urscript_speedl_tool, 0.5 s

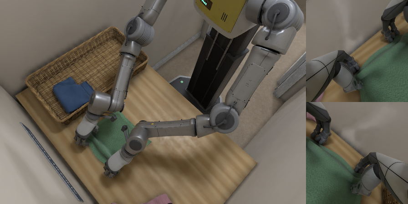R -239 1072 352, -2 100 -1, -65 -2 -76, 45, tips 14 22 134, 25 80 135, 6 86 135, -11 80 131. L -109 1072 223, -2 100 -2, 78 3 63, 35, tips 15 -28 133, 24 -79 135, 7 -78 135, -11 -75 131. Base. Camera 1089, 5 89 46, 100 -6 0

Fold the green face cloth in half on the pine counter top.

speedl(in_tool([0.000, 0.002, -0.002, 0.00, 0.00, 0.00]), a=5) # right
rq_move(148) # right
set_thumb([0.000, 0.000, 0.000]) # right
set_index([0.000, 0.000, 0.000]) # right
set_middle([0.000, -0.002, 0.000]) # right
set_ring([0.000, -0.005, 0.000]) # right
speedl(in_tool([0.000, -0.003, 0.000, 0.00, 0.00, 0.00]), a=5) # left
rq_move(166) # left
set_thumb([0.000, 0.000, 0.000]) # left
set_index([0.000, 0.000, 0.000]) # left
set_middle([0.000, 0.003, 0.000]) # left
set_ring([0.000, 0.003, 0.000]) # left
set_base([0.000, 0.000, 0.000])
